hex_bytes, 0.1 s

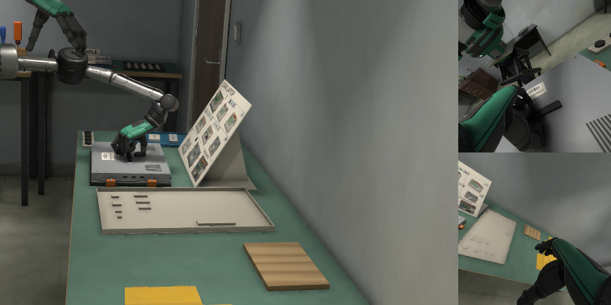R -373 216 1495, 0 100 0, 100 0 -6, 96, tips 15 -12 123, 21 106 124, 4 106 125, -13 107 122, -28 104 102. L -273 620 2023, -9 100 2, 95 8 30, 19, tips 17 -21 106, 18 -67 108, 6 -43 72, -10 -41 63, -22 -40 57. Base. Camera 658, 2 27 96, 100 -8 0

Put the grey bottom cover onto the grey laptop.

800800800800800800000800800800800800800800800800800800800800800800800800800800800800D267F77E18078008008008008008008017FA813800800800800800800
